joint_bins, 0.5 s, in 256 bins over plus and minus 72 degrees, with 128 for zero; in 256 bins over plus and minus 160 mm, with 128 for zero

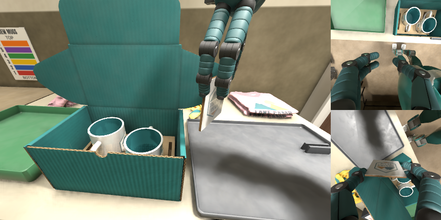R joints 93 46 -65 107 94 -95 -69, 413 -65 226, 1 1 -100, -86 50 0, 82, tips 0 -52 146, 12 44 147, -12 51 147. L joints 71 97 -27 129 -60 106 -31, 288 310 348, 1 0 -100, 0 -100 0, 29, tips 0 24 145, 12 -23 146, -12 -23 146. Torso joints 479. Base. Head 6 29. Camera 199 9 280, 87 9 -48, 10 -100 0

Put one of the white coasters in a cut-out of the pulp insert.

139 92 125 103 125 127 104 136 128 126 128 128 129 128 128 129 128 128 128 128 128 128 128 128 60 128 128 128 128 128 128 128 128 128 128 128 128 128 128 128
